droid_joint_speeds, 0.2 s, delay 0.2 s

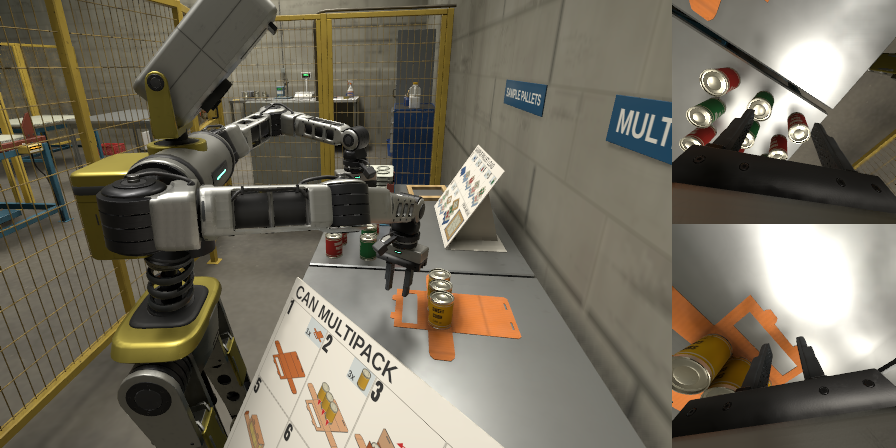R joints 87 -12 -113 48 -72 73 5, 480 86 57, -8 1 -100, -79 61 7, 35. L joints 111 70 -114 111 95 -83 -43, 400 330 172, 0 0 -100, -99 -14 0, 79. Torso joints 473. Base. Camera 301 -742 563, 4 93 -37, 100 -5 -2

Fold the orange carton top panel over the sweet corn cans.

[-0.07, -0.03, -0.06, 0.01, -0.16, -0.11, -0.57, 0.68, 0.00, 0.00, 0.00, 0.00, 0.00, 0.00, 0.00, 0.28, 0.000, 0.000, 0.000, 0.00]
